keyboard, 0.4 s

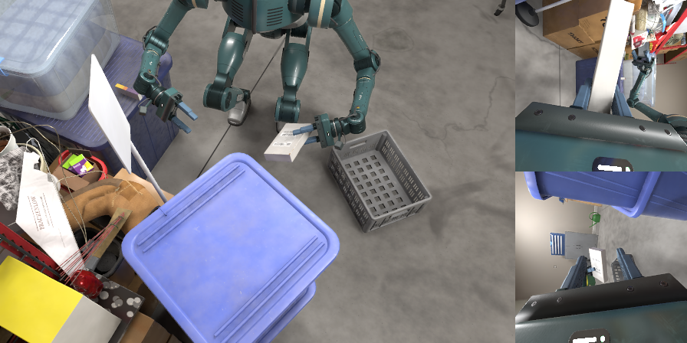R -211 1082 810, 76 25 -60, -43 89 -17, 55. L 157 1171 819, -95 28 -10, -30 -88 38, 33. Camera 1703, 1 87 50, 100 -1 0

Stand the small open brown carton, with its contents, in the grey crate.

R> a73 r14 s32 i2 e13 j5 x7 L> d76 f47 w26 k1 q6 l15 x5
